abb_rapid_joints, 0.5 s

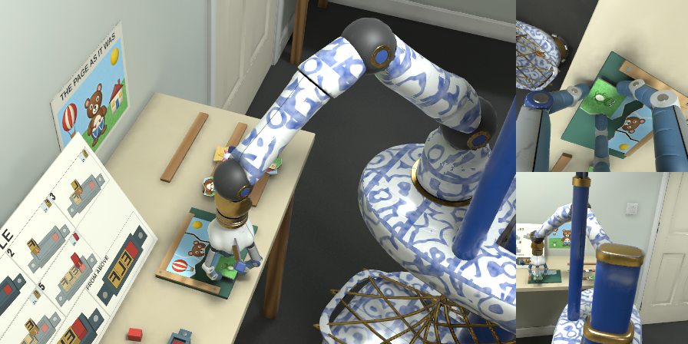R joints -51 44 17 92 -16 46 53, 295 458 36, 0 1 -100, 94 35 0, 43, tips 0 -27 146, 27 14 147, -27 15 146. Torso joints 503. Camera -217 1093 1164, 41 -56 -72, -78 -63 5
MoveAbsJ [-50.8,43.7,17.0,91.6,-15.7,46.4,53.5], vmax, fine, tool0;
g_MoveTo 42.5;
Set_thumb [0.0,-26.7,146.1];
Set_index [27.0,13.8,146.7];
Set_middle [-27.1,14.6,146.4];
Set_torso [502.8];

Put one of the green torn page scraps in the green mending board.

MoveAbsJ [-50.4,45.1,17.0,91.7,-16.5,45.0,51.8], vmax, fine, tool0;
g_MoveTo 41.3;
Set_thumb [0.0,-26.1,146.4];
Set_index [26.9,13.9,146.7];
Set_middle [-27.3,14.7,146.2];
